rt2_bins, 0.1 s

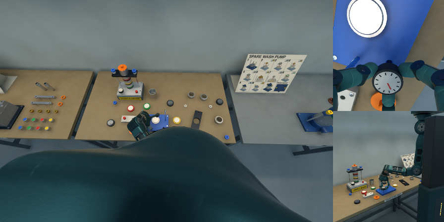R 335 240 69, 5 2 -100, -99 -9 -6, 33, tips 0 -25 152, 21 12 152, -22 13 152. Base. Camera 90 18 885, 43 13 -89, 29 -96 0

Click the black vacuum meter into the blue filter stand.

0 128 128 123 128 129 128 224 128 128 128 128 128 128 128 128 128 128 128 128
